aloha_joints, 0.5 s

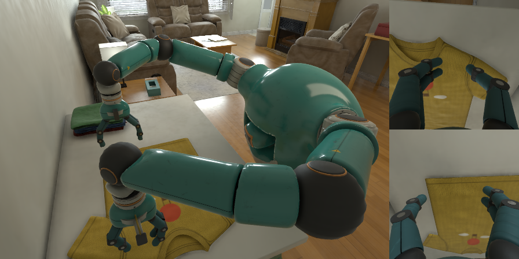R joints 127 62 -89 84 -74 88 48, 582 -183 85, 0 -1 -100, -100 -1 0, 108, tips 0 -63 146, 12 62 147, -12 62 147. L joints 127 62 -94 83 -73 83 46, 590 195 58, 0 0 -100, 100 0 0, 44, tips 0 31 146, 12 -30 147, -12 -30 147. Torso joints 368. Base. Camera 582 508 555, -31 -77 -56, -93 37 0
[2.216, 1.086, -1.634, 1.450, -1.272, 1.456, 0.798, 0.35, 0.000, 0.031, 0.146, 0.012, -0.030, 0.147, -0.012, -0.030, 0.147, 2.222, 1.080, -1.548, 1.463, -1.285, 1.540, 0.833, 0.86, 0.000, -0.063, 0.146, 0.012, 0.062, 0.147, -0.012, 0.062, 0.147, 0.368, 0.000, 0.000, 0.000]

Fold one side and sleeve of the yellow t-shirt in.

[2.210, 1.086, -1.635, 1.454, -1.276, 1.448, 0.801, 0.35, 0.000, 0.032, 0.146, 0.012, -0.030, 0.147, -0.012, -0.030, 0.147, 2.203, 1.072, -1.552, 1.463, -1.297, 1.521, 0.835, 0.61, 0.000, -0.051, 0.146, 0.012, 0.041, 0.147, -0.012, 0.041, 0.147, 0.368, 0.000, 0.000, 0.000]
